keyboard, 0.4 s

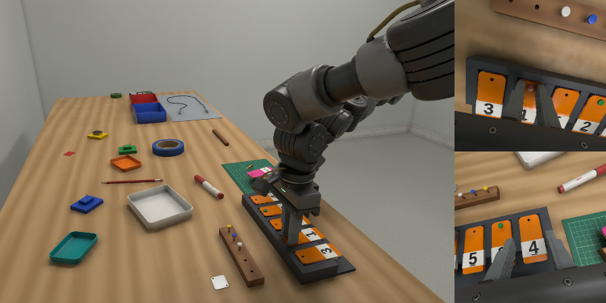R 130 391 748, -64 73 -23, -34 0 94, 46. L 135 416 573, 0 100 0, -33 0 94, 18. Base. Camera 458, 1 38 93, 100 -2 0

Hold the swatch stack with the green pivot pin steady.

R> d3 s8 L> r4 z4
